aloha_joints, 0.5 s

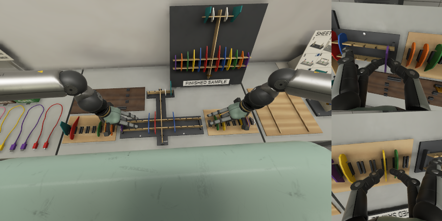R joints 89 78 -116 125 -62 -9 42, 352 -341 58, 0 14 -99, 0 99 14, 12, tips 0 -15 145, 23 98 134, 0 14 146, -23 96 135. L joints 91 57 -115 132 -63 -14 70, 356 210 76, 0 -14 -99, 1 99 -14, 0, tips 0 7 144, 23 -84 143, 0 -8 146, -23 -78 145. Torso joints 742. Base. Camera 116 -4 682, 45 -3 -89, -6 -100 0
[1.580, 0.989, -2.012, 2.297, -1.097, -0.238, 1.219, 0.00, 0.000, 0.007, 0.144, 0.023, -0.084, 0.143, 0.000, -0.008, 0.146, -0.023, -0.078, 0.145, 1.558, 1.367, -2.025, 2.180, -1.079, -0.165, 0.738, 0.09, 0.000, -0.015, 0.145, 0.023, 0.098, 0.134, 0.000, 0.014, 0.146, -0.023, 0.096, 0.135, 0.742, 0.000, 0.000, 0.000]

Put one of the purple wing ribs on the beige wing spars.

[1.550, 0.991, -2.022, 2.283, -1.072, -0.272, 1.192, 0.00, 0.000, -0.012, 0.134, 0.023, -0.089, 0.140, 0.000, 0.022, 0.127, -0.023, -0.078, 0.145, 1.558, 1.367, -2.025, 2.180, -1.079, -0.165, 0.738, 0.10, 0.000, -0.015, 0.145, 0.023, 0.102, 0.130, 0.000, 0.015, 0.147, -0.023, 0.100, 0.132, 0.742, 0.000, 0.000, 0.000]
